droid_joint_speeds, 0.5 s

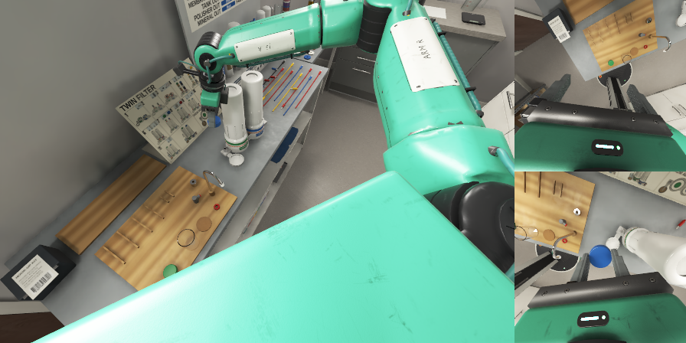R joints 103 32 -111 95 -80 66 -3, 632 -114 304, 8 15 -99, 89 -45 1, 41. L joints -10 129 33 123 132 -84 46, 403 300 548, 0 0 -100, 0 -100 0, 110. Torso joints 832. Base. Head -25 57. Camera 119 -29 750, 49 -24 -84, -43 -90 0

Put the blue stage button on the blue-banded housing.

[0.02, 0.26, 0.09, -0.40, 0.16, 0.25, -0.66, 0.72, 0.00, 0.00, 0.00, 0.00, 0.00, 0.00, 0.00, 0.00, 0.002, 0.000, 0.000, 0.000, 0.00, 0.00]
